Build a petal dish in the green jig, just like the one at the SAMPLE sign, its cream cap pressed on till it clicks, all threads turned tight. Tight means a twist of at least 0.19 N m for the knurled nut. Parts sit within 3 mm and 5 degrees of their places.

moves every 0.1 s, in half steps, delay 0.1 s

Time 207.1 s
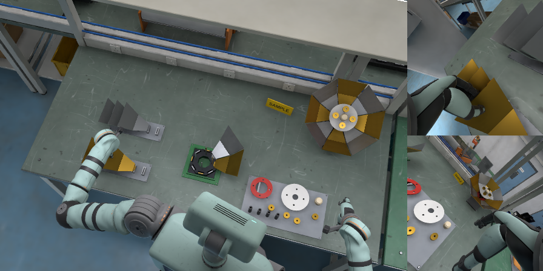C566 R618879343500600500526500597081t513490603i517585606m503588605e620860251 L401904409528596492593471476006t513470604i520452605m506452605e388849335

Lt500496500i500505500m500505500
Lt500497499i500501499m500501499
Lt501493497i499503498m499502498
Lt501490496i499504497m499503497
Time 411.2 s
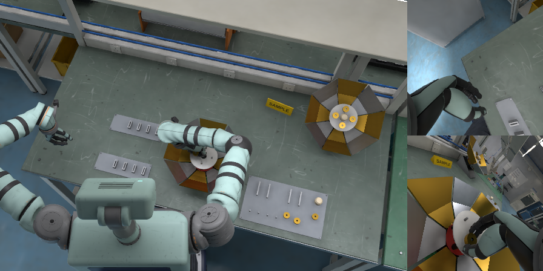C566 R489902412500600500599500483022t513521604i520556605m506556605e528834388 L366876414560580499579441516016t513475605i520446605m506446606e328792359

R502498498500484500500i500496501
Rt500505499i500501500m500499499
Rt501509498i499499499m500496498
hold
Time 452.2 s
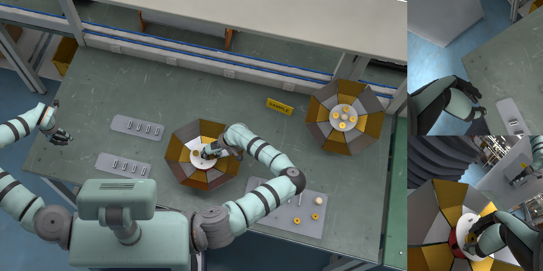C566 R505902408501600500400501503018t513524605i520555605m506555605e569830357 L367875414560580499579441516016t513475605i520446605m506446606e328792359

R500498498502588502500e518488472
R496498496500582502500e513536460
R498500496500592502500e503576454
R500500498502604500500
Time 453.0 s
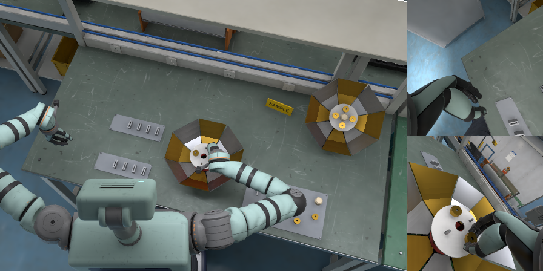C566 R505902407499600499499501600018t513524605i520555605m505555605e569849345 L367875414560580499579441516016t513475605i520446605m506446606e328792359

R502498500500608496500
R500498498498602496500
R500498500500574496500
R496496504502546496500e372582466
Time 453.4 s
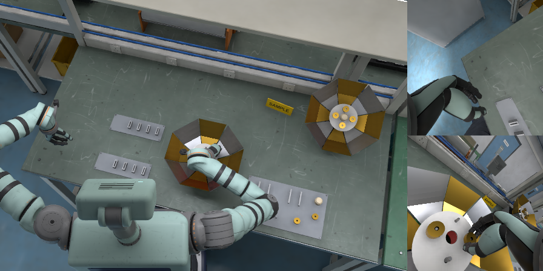C566 R505902408498600500573502569018t513524605i520554605m505554605e548872347 L366876414560580499579441516016t513475605i520446605m506446606e328792359

R498496500500530496500t501507498i500498499m500498499e361574450
R502500494498514496500t501501500i500501500m500499500
Rt502500500i500502500m500501500e474510490
Rt501499500i500502500m500502500
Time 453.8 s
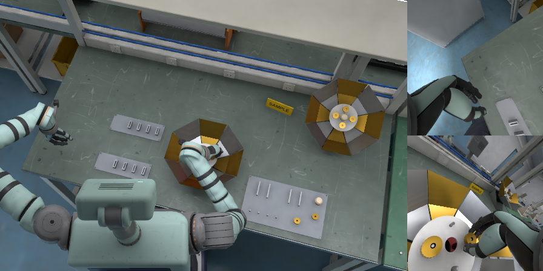C566 R505902408499600500588501548019t512523605i520554605m505554605e524886339 L366876414560580499579441516016t513475605i520446605m506446606e328792359

Rt501498500i500503500m500502500
Rt501498500i500503500m500503500
Rt501496500i500504501m500504500
hold
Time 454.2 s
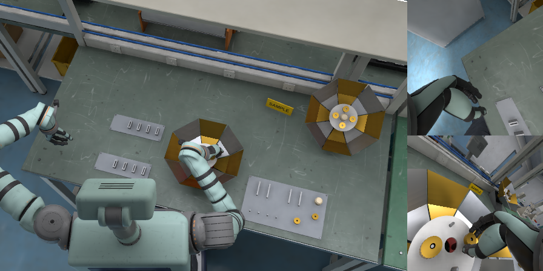C566 R505902408500600500587500549024t513520605i520558605m505557605e523886338 L367876414560580499579441516016t513475605i520446605m506446606e328792359

Rt500498499
Rt499500499
hold
hold
R502498498500490500500
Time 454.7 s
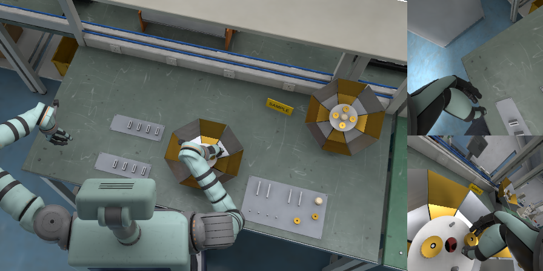C566 R505902408500600500587500549030t513518604i520560606m505560605e523886338 L366876414560580499579441516016t513475605i520446605m506446606e328792359

R502498498500468500500e564480505
R502496500500442502500
R502496498500414502500
R504498496498398502500
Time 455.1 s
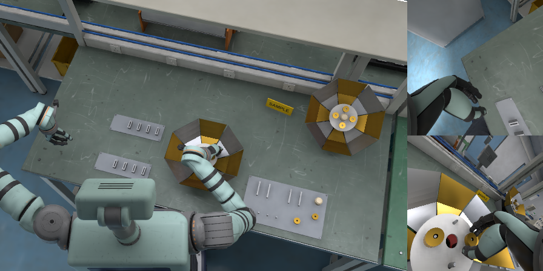C566 R505902408501600500573499568030t512518604i520560606m505560605e537881340 L366876414560580499579441516016t513475605i520446605m506446606e328792359

R504498496498392502500
R500496498500390502500
R498496498500392504500
R498496498498392504500
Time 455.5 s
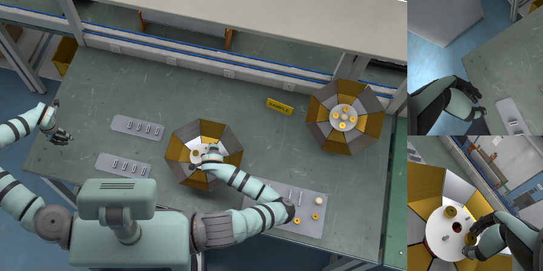C566 R505902408502600500501500600030t512518604i520560606m505560605e565857341 L367875414560580499579441516016t513475605i520446605m506446606e328792359

R500496498498390502500
R502494498500394504500
R504494502500400504500
R504494504500402502500
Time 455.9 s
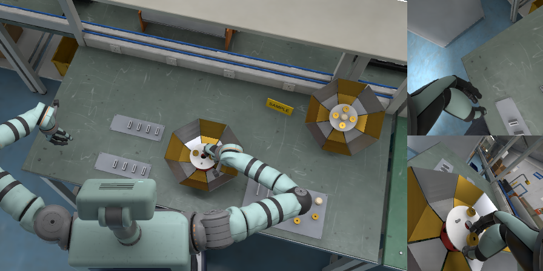C566 R505902407501600500427501568030t512518604i520560606m505560605e574837345 L367875414560580499579441516016t513475605i520446605m506446606e328792359

R500494502500398502500
R496494498498392504500
R496494498498390504500
R498496498500392502500
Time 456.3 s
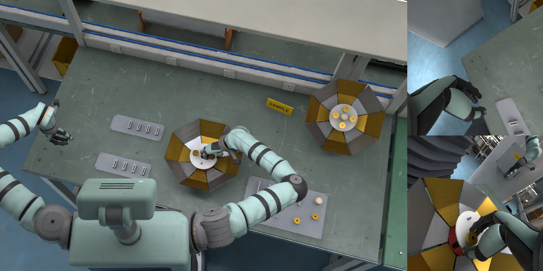C566 R505902407501600500400501496030t512518604i520560606m505560605e569836355 L367875414559580499579441516016t513475605i520446605m506446606e328792359

R498496498500392500500
R498496498500392498500
R498496498500392498500
R500496498500392498500
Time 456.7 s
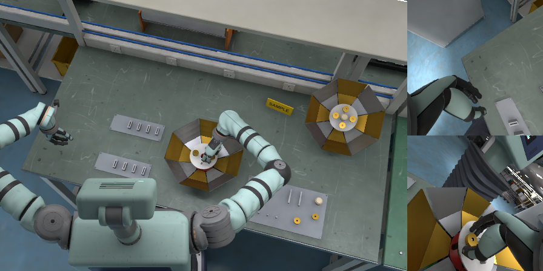C566 R505902407499600501435500424030t512518604i520560606m505560605e557839369 L367876414559580499579441516016t513475605i520446605m506446606e328792359

R500496498500392498500
R500496498500390498500e449486543
R500498500500390498500
R500498500502392498500
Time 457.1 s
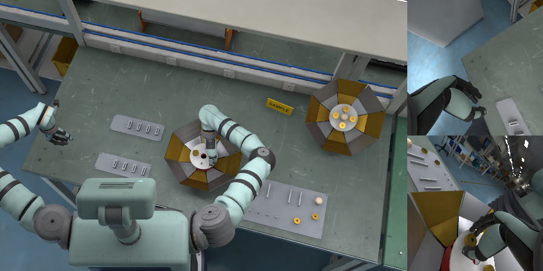C566 R505902407499600500513500401030t512518604i520560606m505560605e545837379 L367876414560580499579441516016t513475605i520446605m506446606e328792359

R498496500502392498500e478486516
R500496498500392498500t500503501i500494500m500496500e488482512
R500496498500392498500t500505500i500493500m500495500e502488502
R500498498500402500500i500493500m500495500
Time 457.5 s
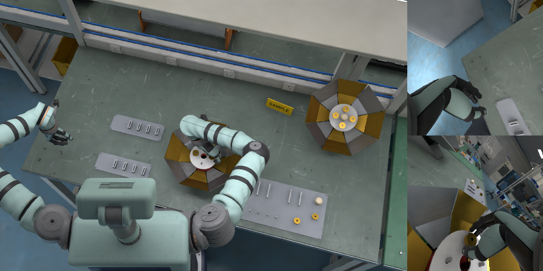C566 R505902408500600500582500443029t512518604i520559606m505559605e541834382 L366876414560580499579441516016t513475605i520446605m506446606e328792359

R500498498500426500500t500506500i500493500m500495500e516504490
R502498498500452500500t500501500i500498499m500495500
R502498498500478500500m500497500
Rt500505499i499495499m500498499
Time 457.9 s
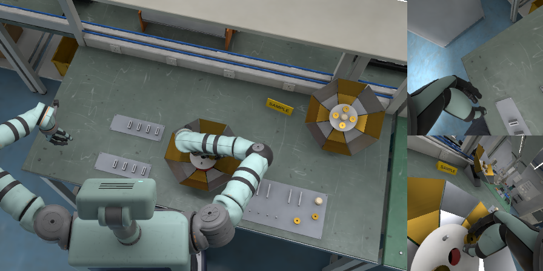C566 R505902408500600499600500498020t513522605i521554606m505554606e544835380 L367876414560580499579441516016t513475605i520446605m506446606e328792359

Rt500510497i499493498m500498498
Rt501513496i499492498m500496497
Rm500496498
R500496498
Rt500511497
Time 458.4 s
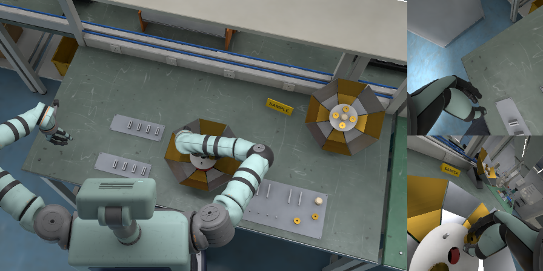C566 R505902408500600499600500500018t513523604i521553606m505553605e545835380 L366876414560580499579441516016t513475605i520446605m506446606e328792359

Ri498493498e504520490
Re504538482
Re502540482
R502498498502516500500
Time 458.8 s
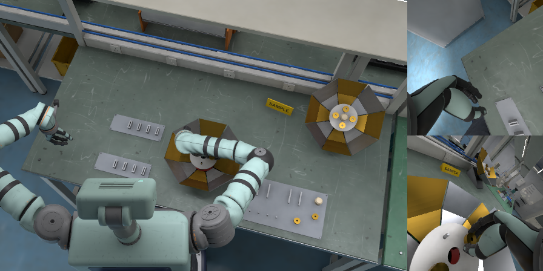C566 R505902408500600499600500500018t513523604i520553606m505553605e545839378 L367875414560580499579441516016t513475605i520446605m506446606e328792359

R502496498502540500500
R500496498500568500500
R500498496500592500500
R500496496500604500500
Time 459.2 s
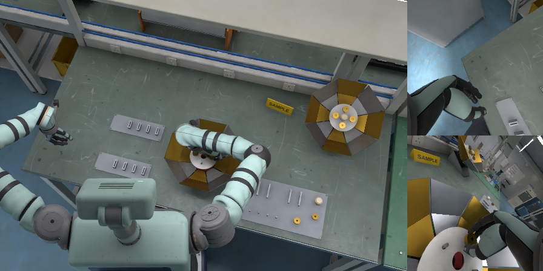C566 R505902408500600500592500461018t511522604i520552606m506553605e543837380 L366876414560580499579441516016t513475605i520446605m506446606e328792359

R502496498500606502500
R502496498500606502500t503511497e508498496
R500496498500606502500
R500498498500606502500
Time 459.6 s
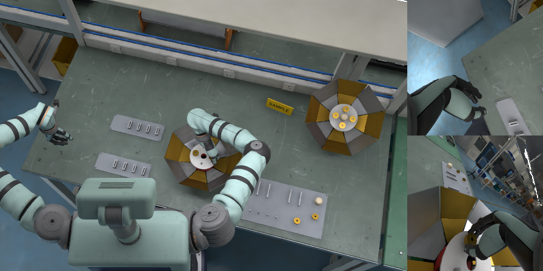C566 R505902407500600500534500406018t511523604i520552606m506553605e542833382 L367875414560580499579441516016t513475605i520446605m506446606e328792359

R502498498500606500500
R502496498500606500500
R502496498500606502500
R502498498502606502500
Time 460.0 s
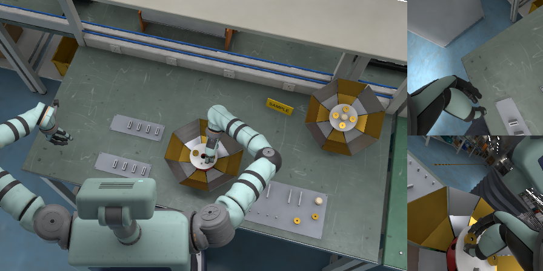C566 R505902408500600500453500412018t512523604i520553606m506553605e551834376 L367876414560580499579441516016t513475605i520446605m506446606e328792359

R502498498502606500500
R502496498502606502500
R502498498502606502500e555480439
R502498498502606500500
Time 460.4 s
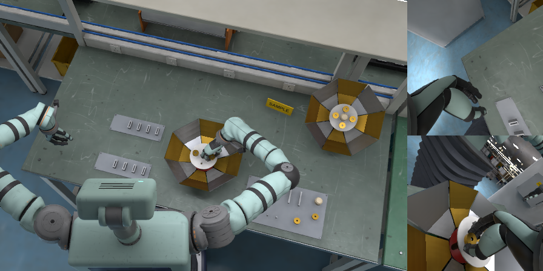C566 R505902408500600500403500475018t512523604i521553606m506553605e564834363 L367875414560580499579441516016t513475605i520446605m506446606e328792359

R504498498502606500500
R504498496502598500500
R502498494502586502500e518494470
R498498494502582502500e511546456
